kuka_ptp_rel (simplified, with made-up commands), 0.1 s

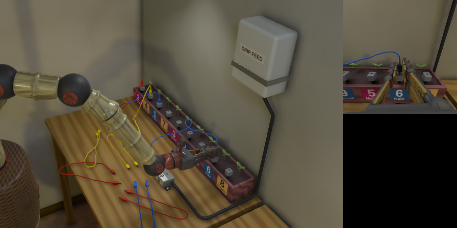R joints 18 41 45 60 142 54 17, 911 -138 162, 97 21 -13, 22 -97 6, 14. Torso joints 261. Base. Camera 344 -1210 1141, 28 78 -56, 95 -31 3

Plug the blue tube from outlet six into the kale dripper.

PTP_REL {A1 -0.01, A2 0.28, A3 -0.03, A4 -0.20, A5 0.02, A6 0.01, A7 -0.03}
GRIP(0.0)
